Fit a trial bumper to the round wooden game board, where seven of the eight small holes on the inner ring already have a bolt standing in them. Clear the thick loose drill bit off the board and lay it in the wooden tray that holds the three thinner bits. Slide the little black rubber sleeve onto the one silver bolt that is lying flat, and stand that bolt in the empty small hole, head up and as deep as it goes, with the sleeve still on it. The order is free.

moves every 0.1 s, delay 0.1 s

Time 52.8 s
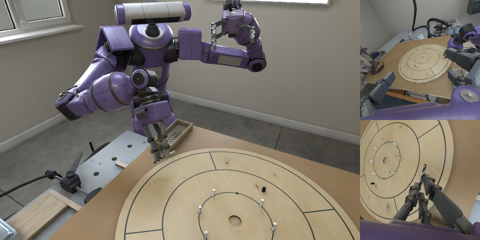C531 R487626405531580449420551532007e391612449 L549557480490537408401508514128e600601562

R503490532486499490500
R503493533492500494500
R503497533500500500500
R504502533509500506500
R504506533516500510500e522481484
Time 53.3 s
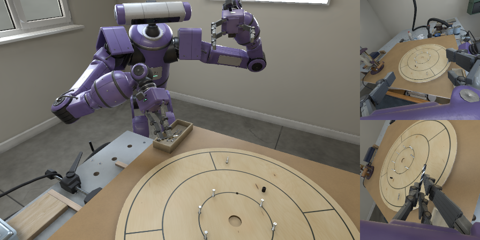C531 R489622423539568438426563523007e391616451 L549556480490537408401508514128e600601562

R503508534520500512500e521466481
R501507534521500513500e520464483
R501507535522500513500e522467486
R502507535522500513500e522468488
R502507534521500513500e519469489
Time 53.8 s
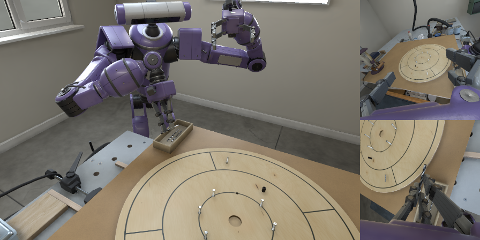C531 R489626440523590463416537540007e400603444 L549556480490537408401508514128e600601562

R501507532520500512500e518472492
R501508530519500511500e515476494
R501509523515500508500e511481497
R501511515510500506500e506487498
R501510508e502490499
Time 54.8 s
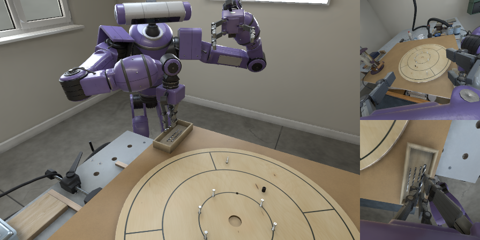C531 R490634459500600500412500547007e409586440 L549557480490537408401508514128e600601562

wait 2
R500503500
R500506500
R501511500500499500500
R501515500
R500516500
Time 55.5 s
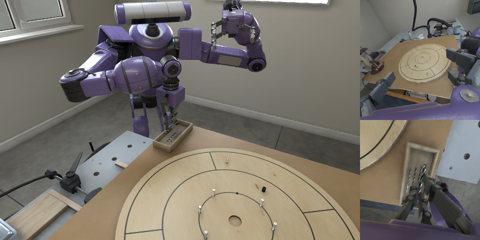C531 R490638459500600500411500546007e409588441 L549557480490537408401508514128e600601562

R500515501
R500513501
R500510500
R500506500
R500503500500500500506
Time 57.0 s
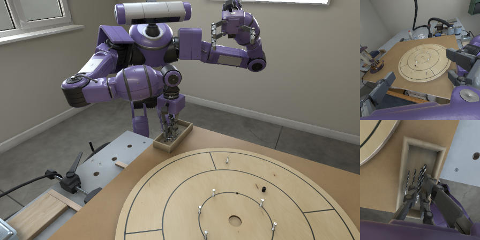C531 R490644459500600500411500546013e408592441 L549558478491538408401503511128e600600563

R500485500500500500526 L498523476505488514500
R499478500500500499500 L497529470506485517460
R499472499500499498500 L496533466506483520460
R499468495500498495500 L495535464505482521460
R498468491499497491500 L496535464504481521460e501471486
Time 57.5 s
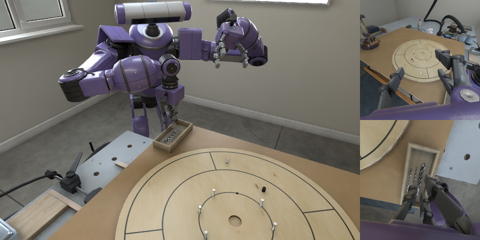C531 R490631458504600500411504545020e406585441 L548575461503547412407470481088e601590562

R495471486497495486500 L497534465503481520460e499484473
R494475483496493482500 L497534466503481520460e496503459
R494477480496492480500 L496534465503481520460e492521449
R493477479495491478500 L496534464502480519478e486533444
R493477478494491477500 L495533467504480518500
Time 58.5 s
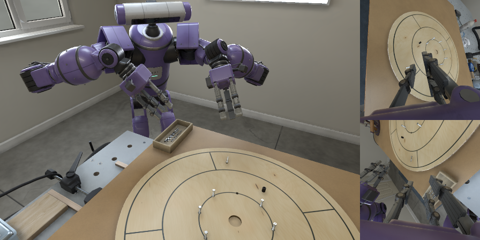C531 R483604437572569493432572512039e361587461 L544610429518576437478441422024e588604517

R496487488495497487500 L495523484517486515500e489484475
R498492493497498492500 L496523485518485513500e489481476
R500495496498499496500 L496521484517485512500e487481476
L496522484517485511500e483487475
L495522485518484510500e480488474
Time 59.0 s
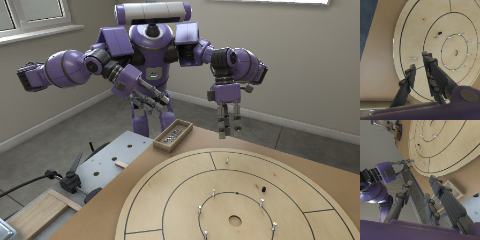C531 R482599433581557492443582506039e356589465 L542622419509595470516469406024e580595502

R500501500 L495522485518484509500e479486475
L497522487515486507500e480488477
L498523489512488505500e482497483
L499523493508492503500
L499520496504496501500
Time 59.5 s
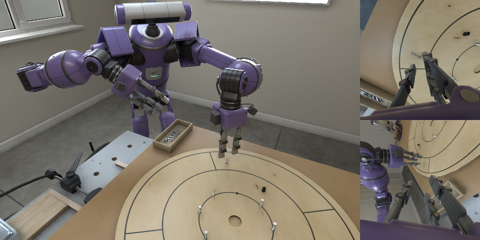C531 R482599433581558492443582506039e356589465 L540634413501600497540497408024e571591492

L499515499502498500500
L500509500500499500500
L500504500
hold
hold
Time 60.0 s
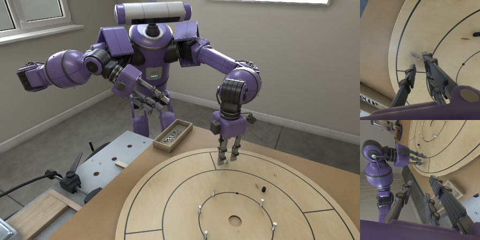C531 R482599433581558492443582506039e356589465 L540640413500600500542500409024e569594490

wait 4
L500502499500500500491
L500504499
L500506500
L501507500
L500508499
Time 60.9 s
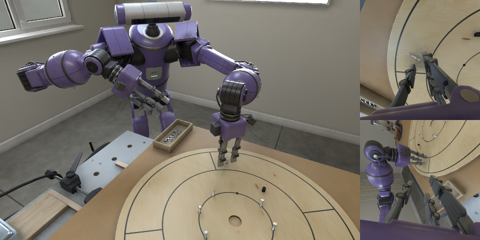C531 R482599433581558492443582506039e356589465 L540642412500600500542500409024e568595490

L500509499
L500508500
L500506500
L500503500
L500502500
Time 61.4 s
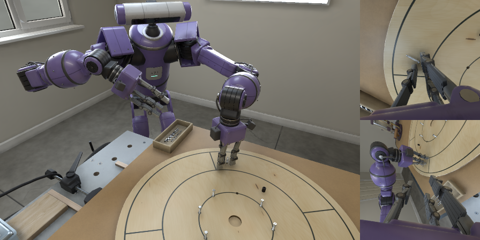C531 R482599433581558492443582506039e356589465 L540645412500600500542500409015e568597491

hold
hold
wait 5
L500500500500501500492
hold
L500500500500500500500
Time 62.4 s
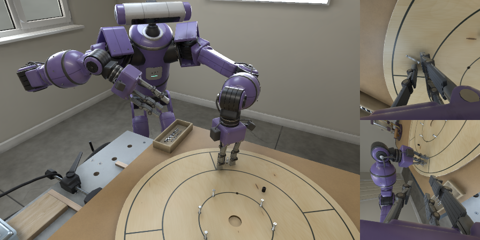C531 R482599433581558492443582506039e356589465 L540646412500600500542500409012e568597491

hold
hold
hold
hold
hold
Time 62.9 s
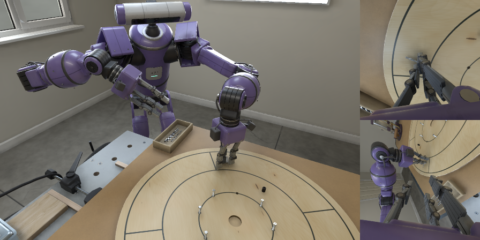C531 R482599433581558492443582506039e356589465 L540646412500600500542500409004e568597491

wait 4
L500498500
L500495500
L500487500
L500480500500502500500
L500476500500507500500
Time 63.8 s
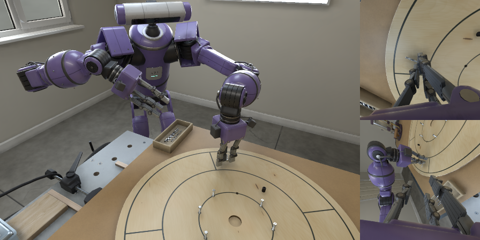C531 R482599433581558492443582506039e356589465 L540640412500600500541500409004e568594490

L501477501500514500500
L502481501500522500500e503483500
L503486501500529500500e504481501
L503490501500533500500e503486501
L503493501500535500500
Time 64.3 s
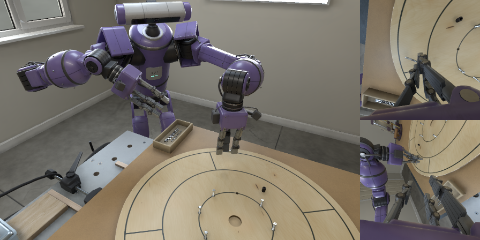C531 R482599433581557492443582506039e356589465 L541631413500600500497500400004e570586490

L503495502501536500500
L503495501500537500500
L503494501500537500500
L502494502500536500500
L502494502500536500500
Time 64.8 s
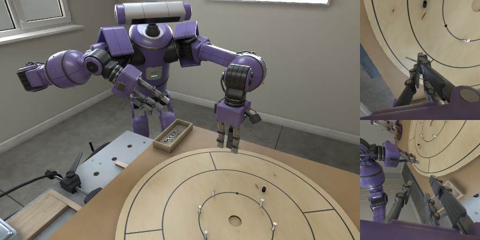C531 R482599433581558492443582506039e356589465 L543628414500600500433500426004e571583491

L503494501500536500500
L504494501500536500500
L503495501500537500500
L502494501500537500500
L502494502500536500500
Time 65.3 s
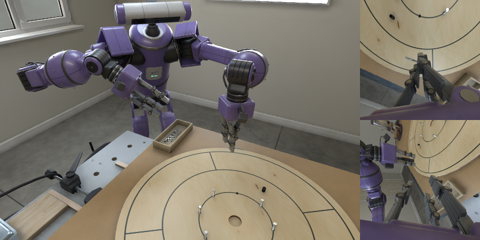C531 R482599433581558492443582506039e356589465 L544625414500600500401500487004e572581492

L503494502500536500500
L503494501500536500500
L503494501500536500500
L503495501500537500500
L503494501500537500500
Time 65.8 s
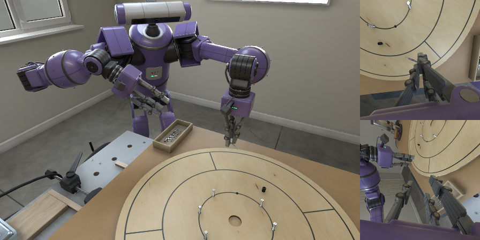C531 R482599433581558492443582506039e356589465 L545622415500600500412500548004e573579493

R501500500 L503494501500536500500
R504502498500499500500 L503494501500536500500
R509504495500498500500 L502494502500537500500
R518506492500496500500 L502494501500537500500
R526509489500494500500 L503495501500536500500
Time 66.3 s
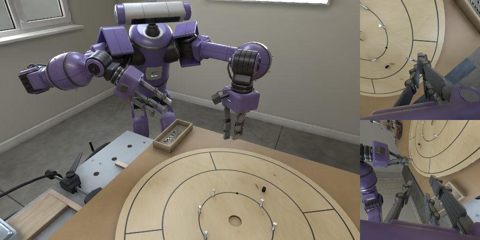C531 R485601432582557494443582505039e358590463 L547618416500600500464500593004e573577493

R534512485500493500500 L504495501500536500500e502488502
R539513483500492500500 L504495501500536500500e502487502
R540513483500491500500 L503493501500536500500
R540514482499491500500 L502494502500536500500
R540514482499491500500 L502494502500533500500
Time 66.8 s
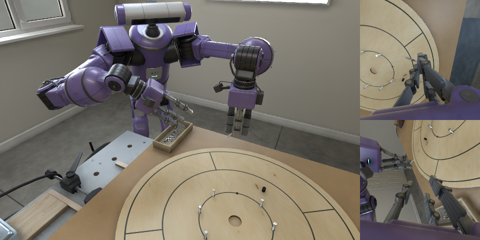C531 R505607423581558507443582496039e379600451 L548615417500600500532500595004e574573495

R540514483500492500500 L502496501500528500500
R535512484500493500500 L502497500500519500500
R528510487499494500500 L501498500500512500500
R519507491499496499500 L500499501500506500500
R512503494
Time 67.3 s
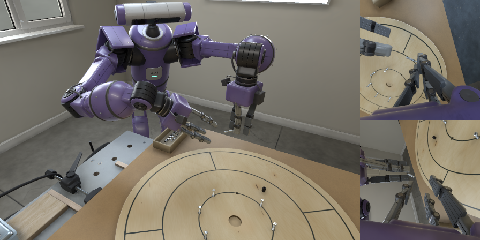C531 R525614415579557520444582486039e406605444 L549613417500600500567500574004e575572495

R505501497500500500500
hold
hold
hold
R500500499
hold
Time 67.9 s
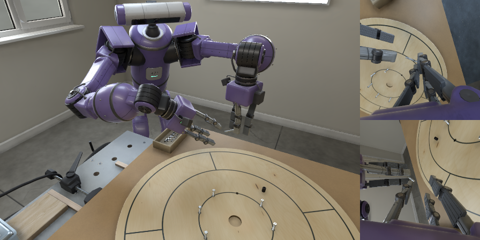C531 R526615414579557520444582486039e408605443 L549613417500600500567500574004e575572495

R500500500
hold
R501500500
R505501501500499500500
R510502502
R514503502500498500500
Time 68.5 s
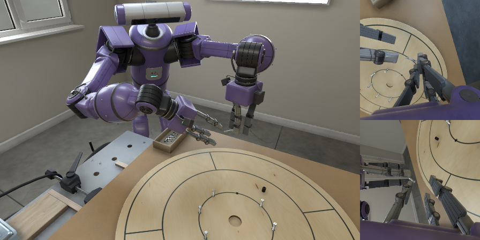C531 R528615415579557520444582486039e410605443 L549613417500600500567500574004e575572495

R516504502500497500500
R511506501
R505508501
R501510500
R502511501
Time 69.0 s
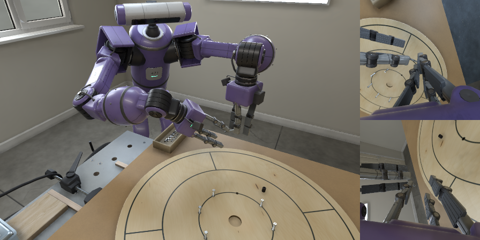C531 R533618415579557523445582484039e415605443 L549613417500600500567500574004e575572495

R504511501
R505510501
R504508501
R503505501
R502503501
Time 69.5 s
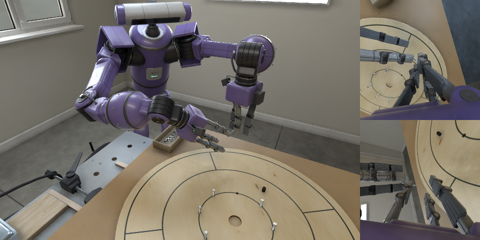C531 R535623416579557523445582484039e416608444 L549613417500600500567500574004e575572495

hold
hold
hold
R498499499
R494497499500500500540
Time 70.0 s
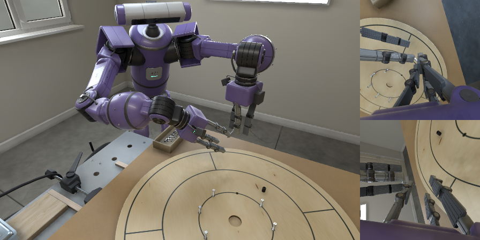C531 R535624416579557523445582484039e416609444 L549613417500600500567500574004e575572495

R488495499500500500540
R482493499500501500540
R475489503500503500540
R467486507500504500540
R461485512500505500540
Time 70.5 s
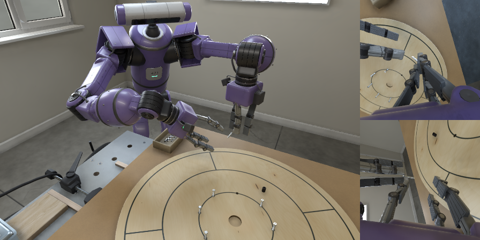C531 R523619417580558519444582486079e404607445 L549613417500600500567500574004e575572495

R458484515500507500540 L500500499
R457483517500507500540 L502501496499503499500
R456483518501507501537 L505503491497506499500
R456483518501507500500 L510506482493510499500
R456483517500507500500 L515509475491514498500
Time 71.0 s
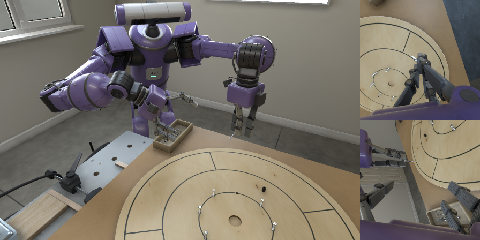C531 R502610425581558508442581494128e381603450 L551614414501600496571502570004e574572495

R456484517500507500500 L519511468488518497500
R457483517501507499500 L522512462486522495500
R461485515501506500500 L523513460485523494500
R467487512501505500500 L522513460485522493500
R477490509501504500500 L521513463486520492500
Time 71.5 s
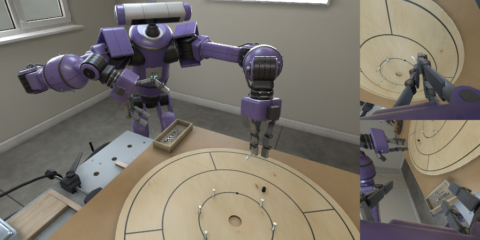C531 R479602434582558497442582502128e355591465 L562621395503596473593508537004e574576494

R486494505500502500500 L519513468488517493500
R494497502 L514514476491513494500
L509514483493509495500
L504513491
R500500500 L502511498498501499500
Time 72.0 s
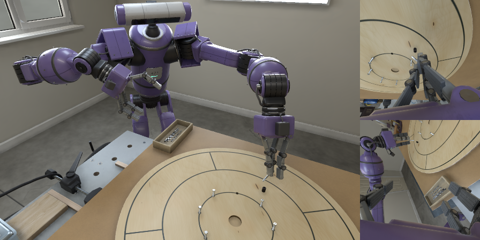C531 R473600436582558495442582504128e348585472 L571629381504590457599501512004e572582492

L500507500
L500505500
hold
hold
hold
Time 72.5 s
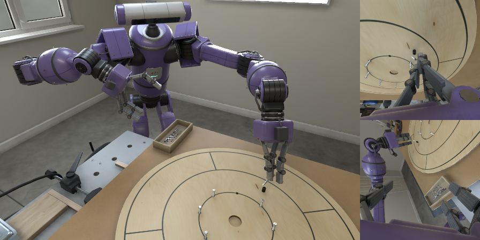C531 R473600436582558495442582503128e348585472 L571631381504590456599501511004e573584493

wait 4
L500502500499501498500
L499504500499502496500
L500505500499501496500
L501504500499501498500
L502503500
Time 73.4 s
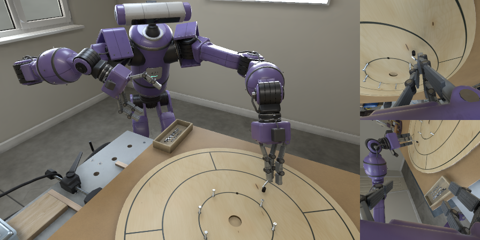C531 R473600436582558495443582503128e348585472 L571633381508589454599496509004e574585494

L502501500
L501501500
L502501501
L502501501
L502501501
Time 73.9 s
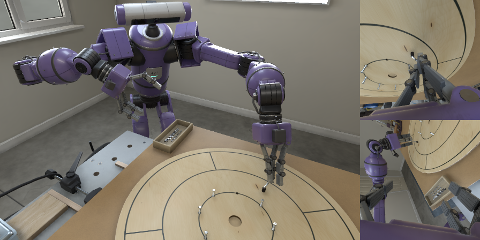C531 R473600436582558495443582503128e348585472 L572634382508588454600496509004e574585494

hold
hold
hold
hold
hold
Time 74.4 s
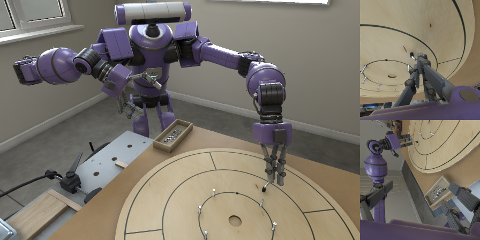C531 R473600436582558495443582503128e348585472 L572634382508589454600496509004e574585494

hold
hold
L499500499500500498500
L498500499501500496500
L498500499501500496500
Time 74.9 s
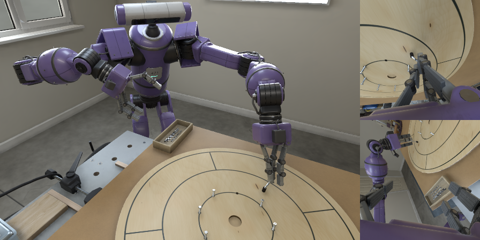C531 R473600436582558495442582503128e348585472 L572634382510589455599493509004e573585493

L498500499501500496500
R500500500 L498500500501500496500
L498500500501500496500
L498500500502500495500
L497500499502500495500
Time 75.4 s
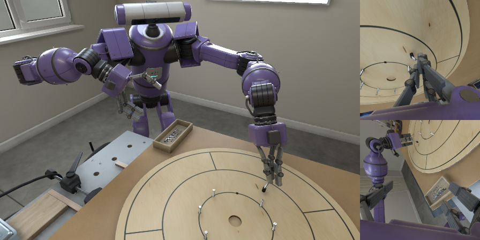C531 R473600436582558495442582503128e348585472 L570634381517589457598485509004e571584491

L497500499502500494500
L497500499502499493500
L497501499502499493500
L496501499502500493500
L496500498503500491500
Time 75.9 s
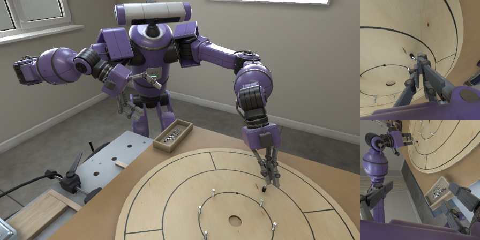C531 R473600436582558495442582503128e348585472 L569635381527588460596474509004e568583489

L496501499503500490500
L495502499503500490500
L495502498503500489500
L494503498503500488500
L495505499504500489500
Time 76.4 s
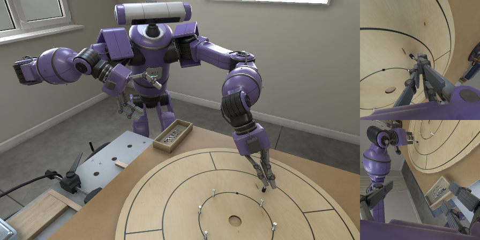C531 R473600436582558495442582503128e348585472 L566635380544583465589455506004e561581483

L497505499502500493500
L499505499
hold
hold
L499500500
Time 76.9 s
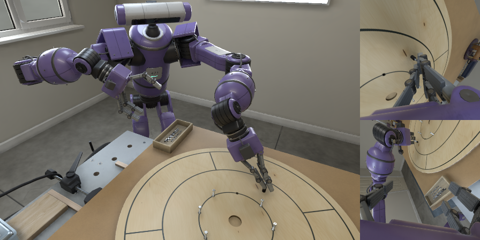C531 R473600436582558495442582503128e348585472 L565638380551580467585447505004e557582481

hold
hold
hold
L500500500501500500513
hold
hold
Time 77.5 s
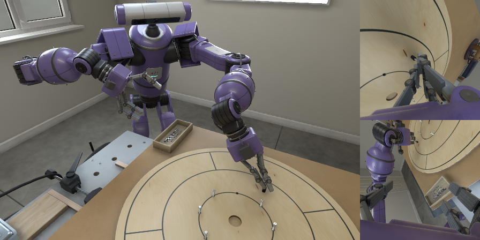C531 R473600436582558495442582503128e348585472 L565638380551580468585448505004e557582480

hold
hold
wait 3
L500500500499500500500
L500501501497500500500
L501504501493500501500
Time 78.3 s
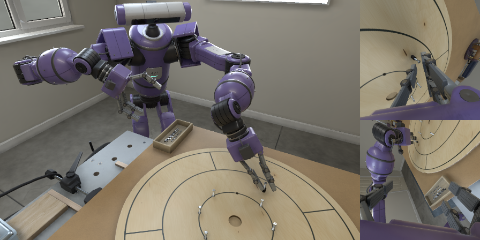C531 R473600436582558495443582503128e348585472 L565638380551579467585448505019e558583481

L501506501490500501500
L500507502489500502500
L499507502489500502500
L500507501492500501500
L500507501496500501500
